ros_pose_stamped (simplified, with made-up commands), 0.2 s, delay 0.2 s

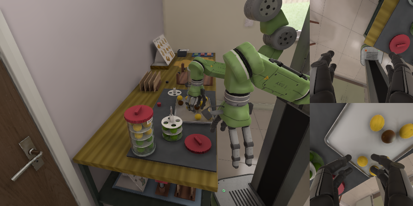R 340 -241 87, 1 2 -100, -89 -46 -2, 46, tips 18 -31 147, 18 31 147, -18 31 147, -18 -31 146. L 402 222 245, 0 0 -100, 0 -100 0, 126, tips 18 74 147, 18 -74 147, -18 -74 147, -18 74 147. Base. Camera 646 591 632, -7 -87 -50, -99 13 -8
right_pose: {position: {x: 0.3404, y: -0.2412, z: 0.0865}, orientation: {x: -0.856, y: 0.517, z: 0.000, w: 0.012}}
right_gripper: {position: 0.0458}
right_thumb: {thumb_x: 0.0184, thumb_y: -0.0308, thumb_z: 0.1468}
right_index: {index_x: 0.0184, index_y: 0.0309, index_z: 0.1467}
right_middle: {middle_x: -0.0184, middle_y: 0.0309, middle_z: 0.1468}
right_ring: {ring_x: -0.0184, ring_y: -0.0311, ring_z: 0.1465}
left_pose: {position: {x: 0.4020, y: 0.2220, z: 0.2451}, orientation: {x: 1.000, y: 0.000, z: -0.001, w: 0.000}}
left_gripper: {position: 0.1261}
left_thumb: {thumb_x: 0.0184, thumb_y: 0.0740, thumb_z: 0.1466}
left_index: {index_x: 0.0184, index_y: -0.0741, index_z: 0.1465}
left_middle: {middle_x: -0.0184, middle_y: -0.0741, middle_z: 0.1465}
left_ring: {ring_x: -0.0184, ring_y: 0.0741, ring_z: 0.1465}
base: {forward: 0.0000, left: 0.0000, turn_left: 0.000}

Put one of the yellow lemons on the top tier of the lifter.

right_pose: {position: {x: 0.3368, y: -0.2430, z: 0.0783}, orientation: {x: -0.849, y: 0.528, z: 0.000, w: 0.002}}
right_gripper: {position: 0.0457}
right_thumb: {thumb_x: 0.0184, thumb_y: -0.0308, thumb_z: 0.1467}
right_index: {index_x: 0.0184, index_y: 0.0310, index_z: 0.1466}
right_middle: {middle_x: -0.0184, middle_y: 0.0307, middle_z: 0.1470}
right_ring: {ring_x: -0.0184, ring_y: -0.0306, ring_z: 0.1464}
left_pose: {position: {x: 0.4021, y: 0.2219, z: 0.2451}, orientation: {x: 1.000, y: 0.000, z: 0.000, w: 0.000}}
